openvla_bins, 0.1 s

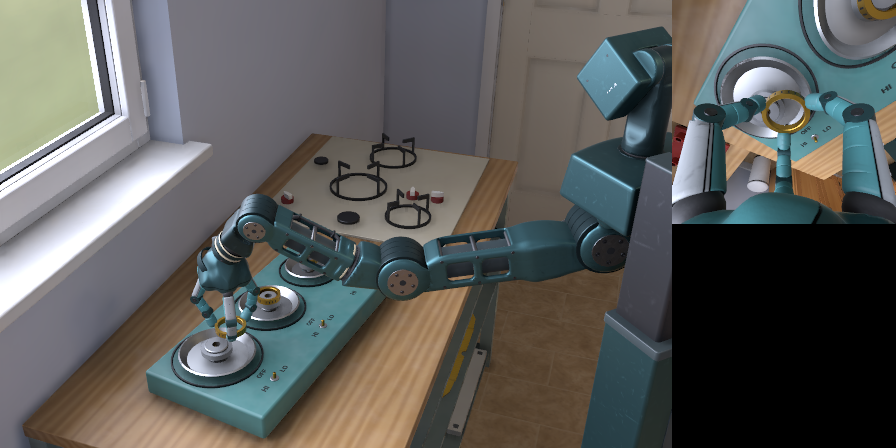R -197 182 1463, 1 87 49, 96 13 -25, 52, tips 0 -32 152, 31 18 152, -30 17 152. Base. Camera 1004, -1 -87 -49

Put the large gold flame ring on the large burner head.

128 128 128 128 128 128 63 128 128 128 128 128 128 128 128 128 137 128 133
